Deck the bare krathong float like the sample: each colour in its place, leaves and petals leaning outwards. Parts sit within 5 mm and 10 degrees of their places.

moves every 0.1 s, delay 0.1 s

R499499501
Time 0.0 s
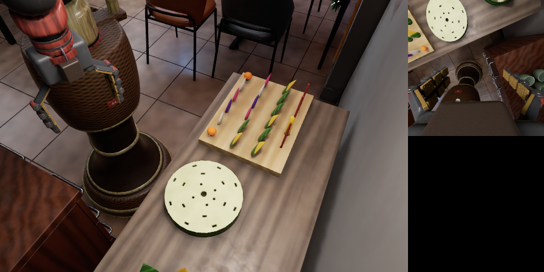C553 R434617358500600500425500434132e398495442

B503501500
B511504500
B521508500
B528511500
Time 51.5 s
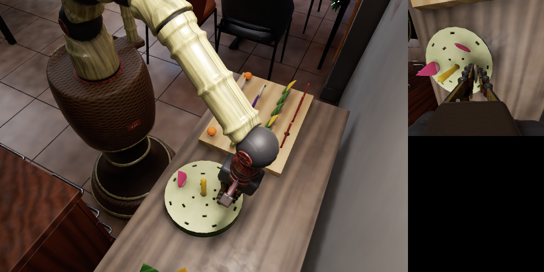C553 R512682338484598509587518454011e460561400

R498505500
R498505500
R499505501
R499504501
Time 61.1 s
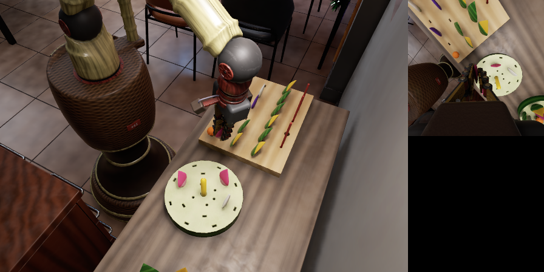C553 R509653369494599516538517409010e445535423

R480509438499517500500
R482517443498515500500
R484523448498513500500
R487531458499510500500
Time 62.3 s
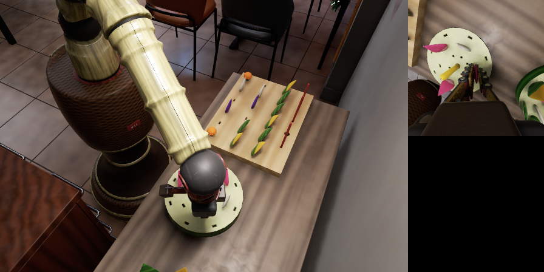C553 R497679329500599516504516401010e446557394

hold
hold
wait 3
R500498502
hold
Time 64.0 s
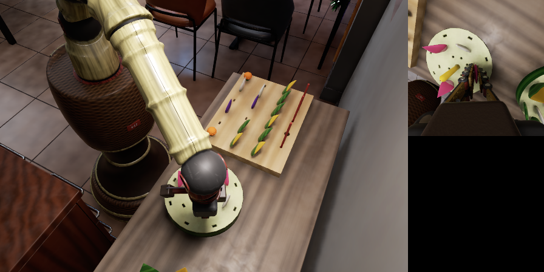C553 R497680329500599516504516401010e447557394

R498504501
R498504501
R498505501
R499505501
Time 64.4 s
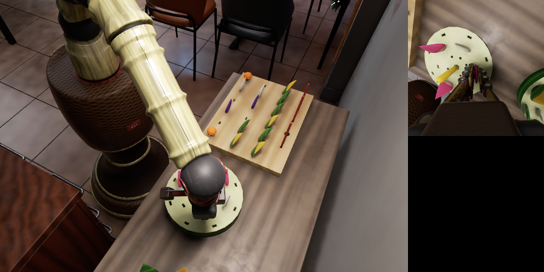C553 R497682329500599517504517402010e447559393

R499505501
R499504500
R499504500
R499504500
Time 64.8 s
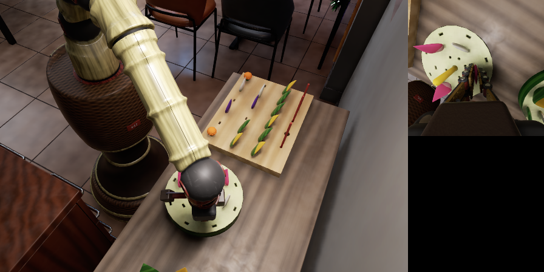C553 R497685329500599517504517402010e447560392

R499504501
hold
hold
R499498501
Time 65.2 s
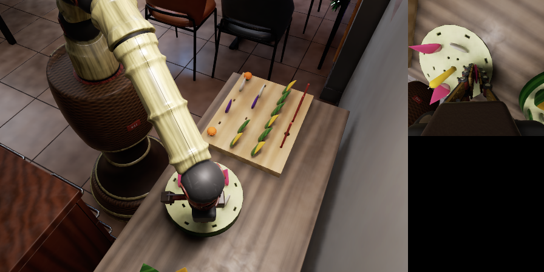C553 R497687329500599517504517402010e448561392

hold
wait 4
R500498501500500500508
hold
hold
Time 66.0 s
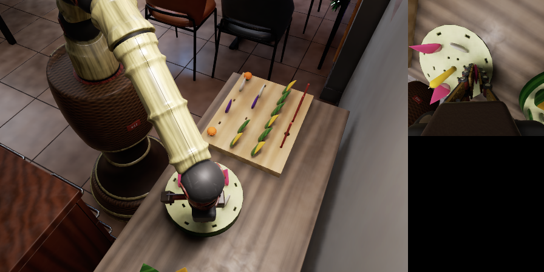C553 R497687329500599517504517402010e448561392

hold
hold
hold
R499496500
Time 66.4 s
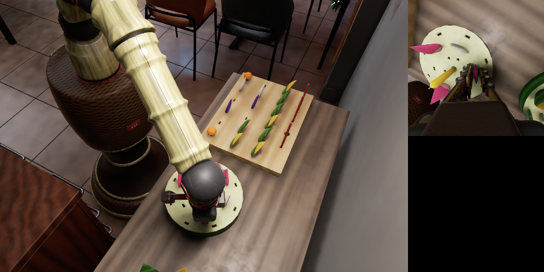C553 R497686329500599517504517402018e448561392

R499491499
R499483498
R499474497
R499467496
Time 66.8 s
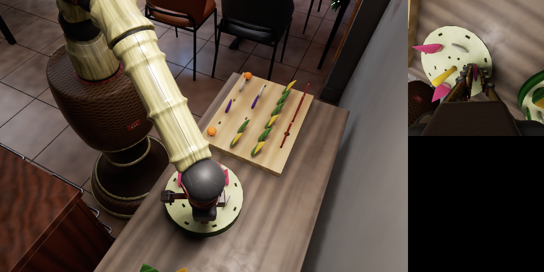C553 R497684328500599517504517402018e447560392

R499461494
R500462499500499500505
R505465507500498500500
R511474522500496500500
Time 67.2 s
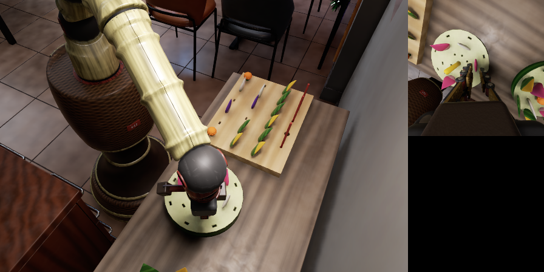C553 R497670326500599517504517401018e445555395

R518484538500493500500
R524492552501491500500
R527496559501488500500
R528498562500486500500
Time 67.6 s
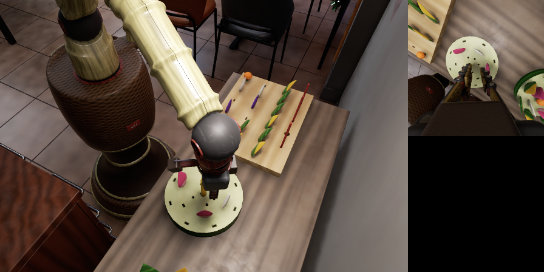C553 R503663339499599516512516402023e446548404

R528499563500484500500
R529499563500483500500
R528499562501482500500
R528499562501482500500
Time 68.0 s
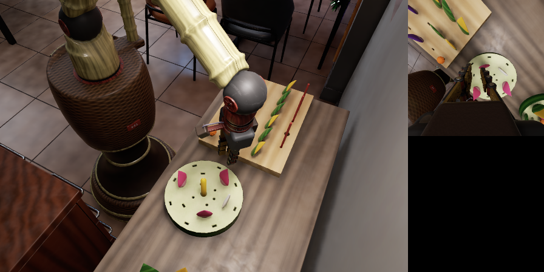C553 R514663361495599515530516406023e451542417

R527498562501481500500
R528498562501481500500
R528498562501481499500
R528499562501482499500
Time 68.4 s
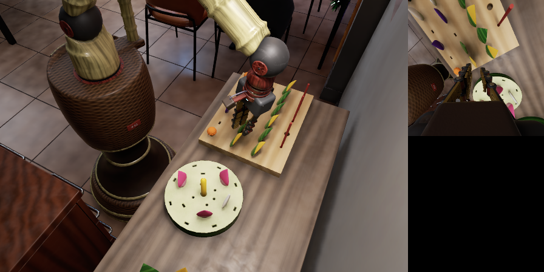C553 R527663389490599513556516418023e457540429

R528498562501482499500
R528498562501483500500
R528498562500484500500
R528498561500485499500
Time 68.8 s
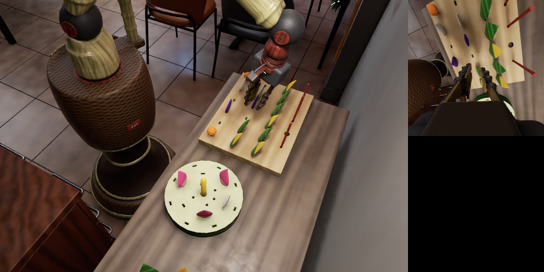C553 R539663414487599510574516435023e463540440

R527499560501487499500
R523501554501490499500
R518508544501493500500
R510514530501496500500
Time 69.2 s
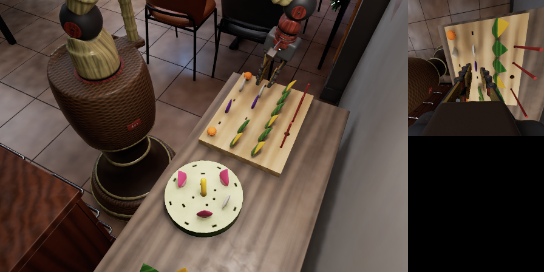C553 R550663438486599507585516450023e469543451

R504515515501498499500
R499512505501499499500
R497507501
R497503500
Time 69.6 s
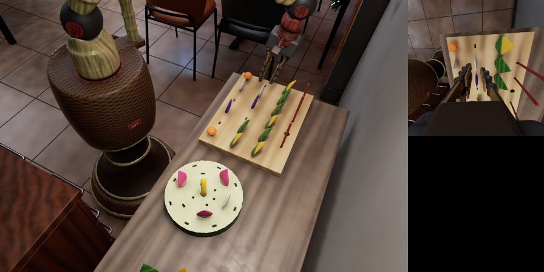C553 R553670446485599507587517454023e473546455

hold
R499499500
hold
hold
hold
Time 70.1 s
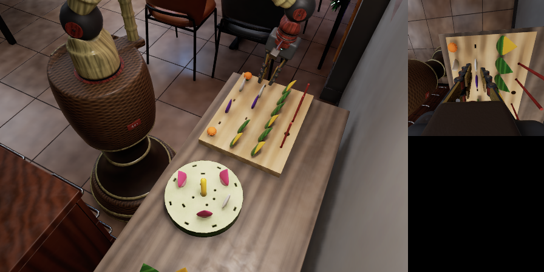C553 R553671446485599508587517454023e473547454

hold
R498498500
R497498499
hold
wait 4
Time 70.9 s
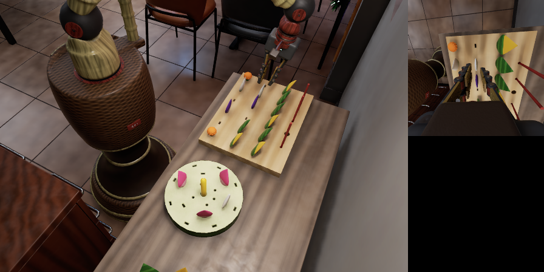C553 R552671446485599508587517454023e473546454

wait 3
R498502501
R498508501
R496517501
R495524501
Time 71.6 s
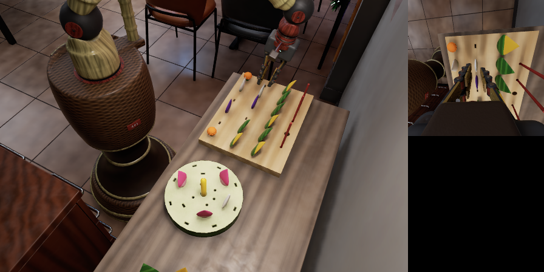C553 R552673446485599508587517454023e474547454

R494528502
R495526502
R496520502
R496514501
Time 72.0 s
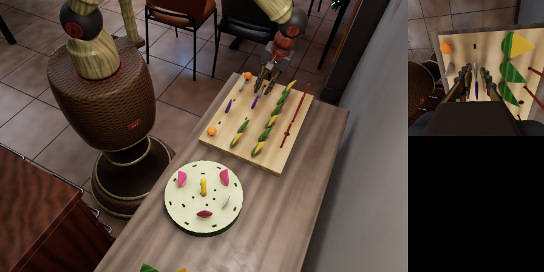C553 R551685447485599508587517454023e477551454

R497507501
R497503501500500500488
R499500500
hold
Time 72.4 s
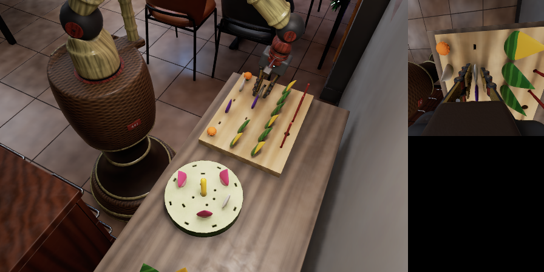C553 R550688447485599508587517454023e478553454

hold
hold
hold
hold
hold
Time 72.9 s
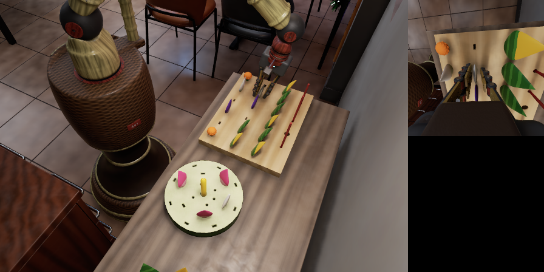C553 R550688447485599508587517454023e478553454

hold
hold
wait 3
R498495500
R498491500
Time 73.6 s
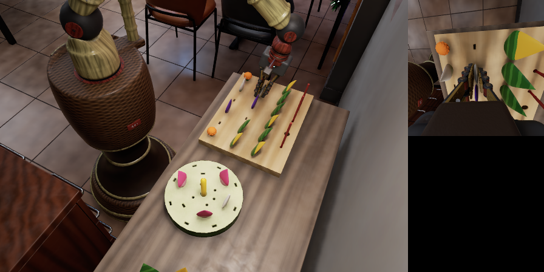C553 R550688447485599508587517454011e478553454

R498487501
R498485501
R500479500
R501471498
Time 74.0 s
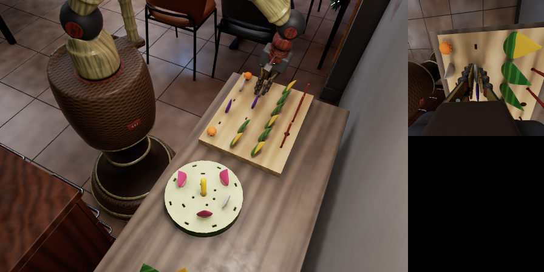C553 R550685447485599508587517454011e477551454

R502460495500502499500
R500455491500504500500
R494456481500507500500
R485464470500510500500
